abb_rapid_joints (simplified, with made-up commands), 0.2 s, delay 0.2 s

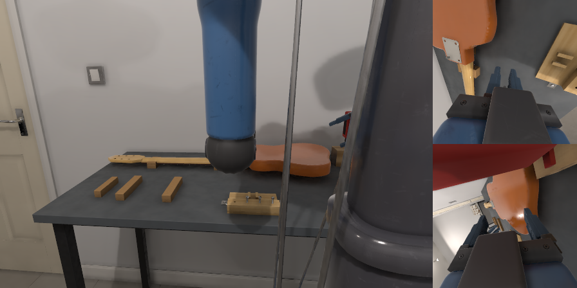R joints 17 19 75 60 -89 5, 596 -173 154, 30 82 -50, -18 -46 -87, 81. L joints -4 -6 115 -2 -92 -87, 457 197 106, 30 1 -96, -96 1 -30, 21. Torso joints 800. Base. Camera -389 195 391, 96 10 -27, 10 -100 -2
T_ROB_R: MoveAbsJ [17.1,18.8,74.7,60.0,-89.3,4.9], v10, fine, tool0;
T_ROB_R: g_MoveTo 80.9;
T_ROB_L: MoveAbsJ [-3.7,-5.9,115.0,-1.6,-92.0,-87.0], v10, fine, tool0;
T_ROB_L: g_MoveTo 20.9;
Set_torso [800.3];
Set_base [0.0,0.0,0.0];

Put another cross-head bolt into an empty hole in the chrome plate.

T_ROB_R: MoveAbsJ [17.1,18.7,74.8,60.0,-89.3,4.9], v10, fine, tool0;
T_ROB_L: MoveAbsJ [-7.5,-15.5,123.0,-1.4,-100.2,-83.3], v300, fine, tool0;
Set_base [0.2,0.0,0.0];
